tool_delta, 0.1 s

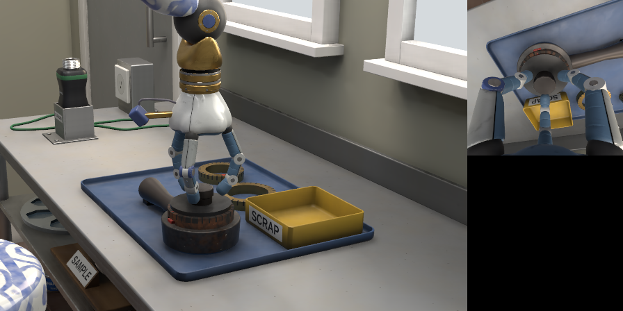R -45 389 1097, 0 100 0, 29 -1 96, 47, tips 0 -32 146, 28 16 146, -27 16 146. Camera 481, 0 30 96, 100 -1 0

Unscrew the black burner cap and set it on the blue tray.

R499499500500500556499t500500500i499500500m500500500
